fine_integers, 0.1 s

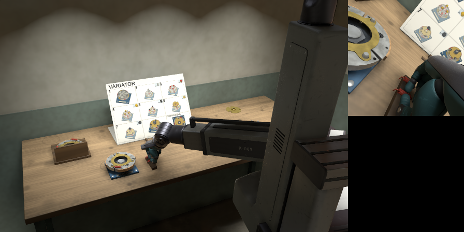R 510 432 864, 0 1 -100, 97 22 0, 0, tips 17 37 105, 19 55 104, 7 37 86, -8 31 78, -18 32 70. Base. Camera -611 586 1674, 87 -19 -46, -21 -98 2
51019,43203,86390,-19562,-24529,-66,0,1724,3712,10468,1923,5547,10366,660,3665,8628,-847,3098,7783,-1846,3233,7020,0,0,0

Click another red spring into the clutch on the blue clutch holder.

51018,43202,86373,-19562,-24530,-64,0,1774,3823,10267,1981,5407,10218,659,3515,8429,-848,3041,7559,-1746,3183,6870,-5,-3,1
